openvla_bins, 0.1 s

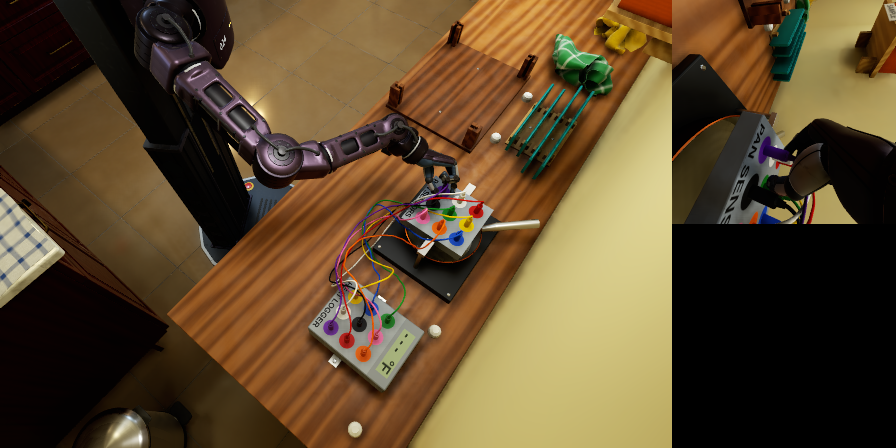R 257 -74 919, 30 92 24, 93 -34 15, 12, tips 13 22 104, 13 57 105, 5 37 59, -8 34 55, -18 33 49. Base. Camera 942, -2 -46 -89

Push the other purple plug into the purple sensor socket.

128 128 128 128 128 128 39 128 128 128 128 128 128 128 127 129 128 128 128 128 128 128 128 128 128
